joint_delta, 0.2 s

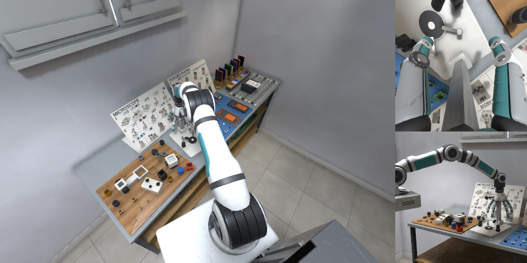R joints 11 65 57 0 56 -22, 757 -131 107, 3 0 -100, 98 20 3, 158, tips 0 -90 147, 86 -28 146, 53 73 146, -53 73 146, -86 -28 146. Torso joints 721. Base. Camera 11 149 904, 58 -31 -75, -48 -88 0

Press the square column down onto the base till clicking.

R500495500501510514493t500508500i494503500m496494500r504494500l508503500 B500500500
